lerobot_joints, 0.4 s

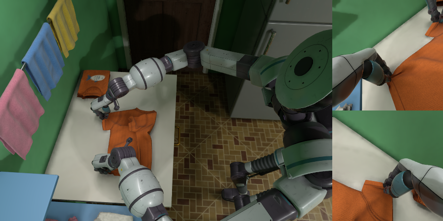R joints 96 42 -75 77 -130 56 -138, 929 -260 812, 0 1 -100, 100 1 0, 0, tips 21 46 154, 31 62 155, 7 62 154. L joints 100 33 -85 91 43 -64 60, 850 52 810, -1 0 -100, -99 11 1, 0, tips 20 -50 154, 30 -66 155, 5 -64 155. Torso joints 416. Base. Camera 560 520 1963, 1 -59 -81, -100 -4 1
{"right_j1.pos": 96.3, "right_j2.pos": 41.6, "right_j3.pos": -75.4, "right_j4.pos": 77.4, "right_j5.pos": -129.5, "right_j6.pos": 55.6, "right_j7.pos": -138.2, "right_grip.pos": 0, "right_thumb_x.pos": 20.6, "right_thumb_y.pos": 46.3, "right_thumb_z.pos": 153.6, "right_index_x.pos": 31.0, "right_index_y.pos": 61.5, "right_index_z.pos": 154.6, "right_middle_x.pos": 6.7, "right_middle_y.pos": 61.7, "right_middle_z.pos": 153.8, "left_j1.pos": 99.8, "left_j2.pos": 32.6, "left_j3.pos": -84.7, "left_j4.pos": 90.5, "left_j5.pos": 42.7, "left_j6.pos": -64.1, "left_j7.pos": 60.3, "left_grip.pos": 0, "left_thumb_x.pos": 20.0, "left_thumb_y.pos": -50.2, "left_thumb_z.pos": 153.6, "left_index_x.pos": 29.6, "left_index_y.pos": -66.1, "left_index_z.pos": 155.2, "left_middle_x.pos": 5.4, "left_middle_y.pos": -63.7, "left_middle_z.pos": 154.9, "t1.pos": 416.1, "forward.pos": 0.0, "left.pos": 0.0, "turn_left.pos": 0.0}

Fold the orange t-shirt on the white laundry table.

{"right_j1.pos": 97.3, "right_j2.pos": 38.6, "right_j3.pos": -75.3, "right_j4.pos": 71.2, "right_j5.pos": -129.1, "right_j6.pos": 54.4, "right_j7.pos": -139.9, "right_grip.pos": 0, "right_thumb_x.pos": 24.8, "right_thumb_y.pos": 76.1, "right_thumb_z.pos": 141.9, "right_index_x.pos": 28.3, "right_index_y.pos": 41.9, "right_index_z.pos": 146.1, "right_middle_x.pos": 7.0, "right_middle_y.pos": 53.8, "right_middle_z.pos": 149.5, "left_j1.pos": 100.0, "left_j2.pos": 31.4, "left_j3.pos": -84.0, "left_j4.pos": 86.3, "left_j5.pos": 43.9, "left_j6.pos": -62.4, "left_j7.pos": 57.5, "left_grip.pos": 0, "left_thumb_x.pos": 24.3, "left_thumb_y.pos": -79.0, "left_thumb_z.pos": 140.9, "left_index_x.pos": 28.8, "left_index_y.pos": -47.6, "left_index_z.pos": 146.8, "left_middle_x.pos": 6.8, "left_middle_y.pos": -53.7, "left_middle_z.pos": 149.8, "t1.pos": 416.2, "forward.pos": 0.1, "left.pos": -0.1, "turn_left.pos": 0.0}
